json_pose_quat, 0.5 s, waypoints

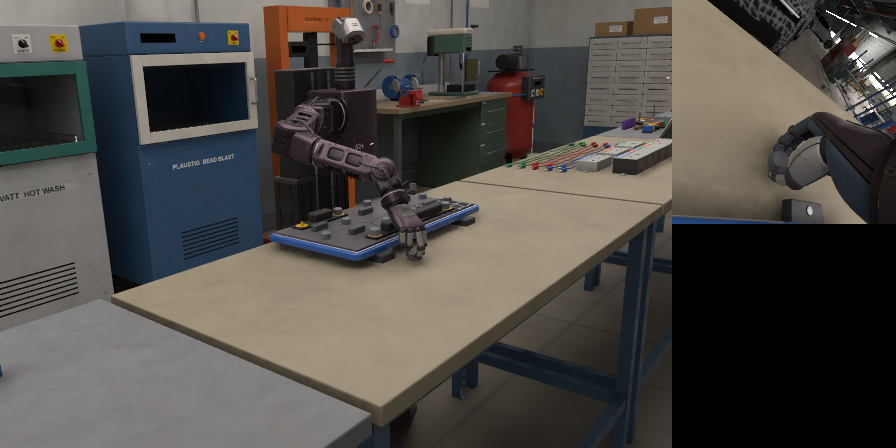R 565 -392 14, 0 0 -100, 94 -34 0, 18, tips 12 23 104, 20 52 106, 5 55 105, -8 34 54, -18 33 49. Base. Camera 1349 -1557 468, -63 73 -26, 76 65 -3
{"arm": {"position": [0.565, -0.392, 0.014], "rotation": [0.000, 0.819, 0.574, 0.001], "gripper": 0.018, "thumb": [0.012, 0.023, 0.104], "index": [0.020, 0.052, 0.106], "middle": [0.005, 0.055, 0.105], "ring": [-0.008, 0.034, 0.054], "little": [-0.018, 0.033, 0.049]}, "base": [0.000, 0.000, 0.000]}

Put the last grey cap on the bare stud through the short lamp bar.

{"arm": {"position": [0.548, -0.395, 0.080], "rotation": [0.002, 0.816, 0.578, -0.002], "gripper": 0.003, "thumb": [0.013, 0.029, 0.103], "index": [0.020, 0.048, 0.105], "middle": [0.005, 0.053, 0.105], "ring": [-0.008, 0.035, 0.052], "little": [-0.018, 0.034, 0.047]}}
